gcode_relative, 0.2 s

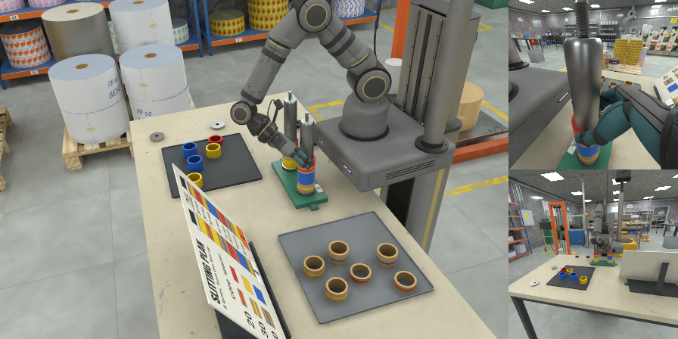R 276 51 920, -69 2 -72, 3 100 0, 43, tips 12 9 105, 18 65 105, 3 64 105. Base. Camera 740 984 1646, -25 -77 -59, -93 35 -5

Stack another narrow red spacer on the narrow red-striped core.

G91 G1 X0.0 Y0.0 Z0.0 A0.0 B0.0 C0.0 S46.8
M100 (thumb) -1.0 -9.3 0.2
M100 (index) 0.4 6.8 0.3
M100 (middle) -0.1 4.4 0.1
